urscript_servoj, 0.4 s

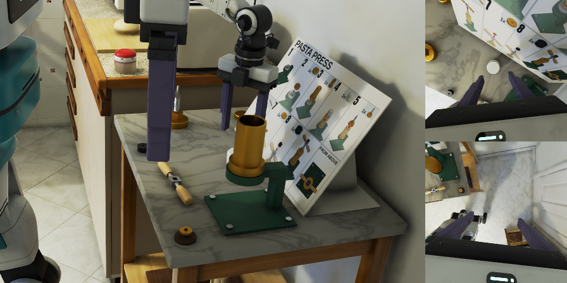R joints -15 130 25 106 -51 85 -152, 393 -344 372, 0 0 -100, 0 -100 0, 128. L joints 87 31 -102 72 -88 77 -82, 556 208 104, -1 0 -100, 84 -55 -1, 72. Torso joints 387. Base. Camera 416 -943 658, 6 89 -45, 100 -3 8
servoj([-0.2632, 2.2755, 0.4378, 1.8425, -0.8939, 1.4754, -2.6509]) # right
rq_move(0) # right
servoj([1.5218, 0.5424, -1.7830, 1.2632, -1.5370, 1.3375, -1.4268]) # left
rq_move(112) # left
set_torso([0.387])
set_base([0.000, 0.000, 0.0000])

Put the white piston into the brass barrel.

servoj([1.4570, 0.5597, -1.7999, 1.2325, -1.5726, 1.2659, -1.4551]) # left
set_base([0.000, 0.000, 0.0003])
